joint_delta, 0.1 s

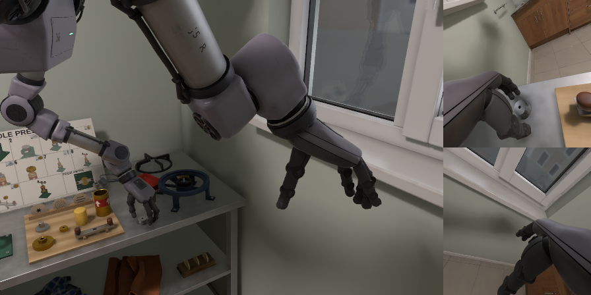R joints -46 118 119 14 -26 106, 487 -386 411, 0 0 -100, 100 0 0, 96, tips 15 -12 123, 26 105 124, 5 106 125, -16 106 122, -40 102 103. L joints -34 8 94 47 -37 -67, 179 238 17, 0 0 -100, -76 65 0, 63, tips 15 -8 124, 24 -87 125, 5 -85 125, -11 -40 64, -27 -37 58. Torso joints 722. Base. Camera 253 -793 674, 19 91 -37, 98 -21 -1

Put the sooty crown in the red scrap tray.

L500500500500500500510t500505500i501496500m500495500r500500501l500500501 B500500500
